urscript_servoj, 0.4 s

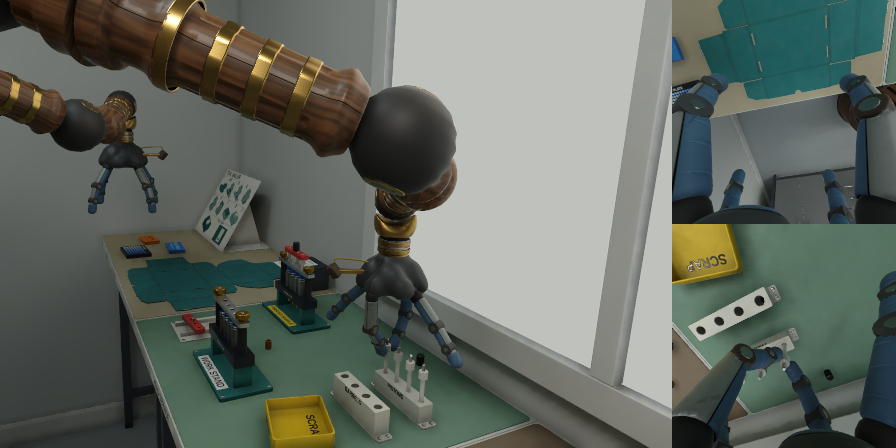R joints 69 71 -106 91 70 -75 41, 646 -474 95, 0 0 -100, 97 -24 0, 11, tips 0 -16 179, 146 0 158, 0 15 179, -146 0 158. L joints -12 65 63 63 -55 -100 47, 823 446 240, 0 0 -100, 0 -100 0, 195, tips 0 110 179, 110 0 179, 0 -110 179, -110 0 179. Torso joints 535. Camera -233 -817 520, 87 46 -20, 47 -88 4
servoj([1.1974, 1.2437, -1.8428, 1.5810, 1.2260, -1.3158, 0.7127]) # right
rq_move(240) # right
set_thumb([0.000, -0.016, 0.179]) # right
set_index([0.146, 0.000, 0.158]) # right
set_middle([0.000, 0.015, 0.179]) # right
set_ring([-0.146, 0.000, 0.158]) # right
servoj([-0.2024, 1.1293, 1.1049, 1.1066, -0.9595, -1.7407, 0.8275]) # left
rq_move(0) # left
set_thumb([0.000, 0.110, 0.179]) # left
set_index([0.110, 0.000, 0.179]) # left
set_middle([0.000, -0.110, 0.179]) # left
set_ring([-0.110, 0.000, 0.179]) # left
set_torso([0.535])

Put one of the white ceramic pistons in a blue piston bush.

servoj([1.2074, 1.2882, -1.8164, 1.6373, 1.2615, -1.3532, 0.7386]) # right
rq_move(255) # right
set_thumb([0.000, 0.007, 0.163]) # right
set_index([0.132, 0.000, 0.168]) # right
set_middle([0.000, -0.018, 0.154]) # right
set_ring([-0.132, 0.000, 0.168]) # right
